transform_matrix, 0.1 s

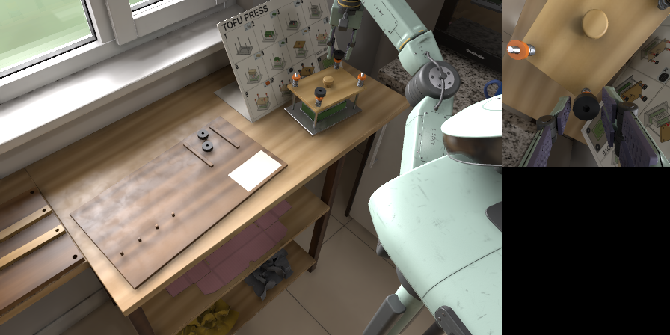R 812 -193 161, 0 0 -100, 67 75 0, 38. Base. Camera -40 484 864, 59 -27 -76, -41 -91 1
matrix: -0.747 0.665 0.000 0.812 0.665 0.747 0.004 -0.193 0.003 0.003 -1.000 0.161; gripper: 0.038
base: 0.000 0.000 0.000

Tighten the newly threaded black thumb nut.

matrix: -0.808 0.589 -0.001 0.812 0.589 0.808 0.004 -0.193 0.003 0.003 -1.000 0.161
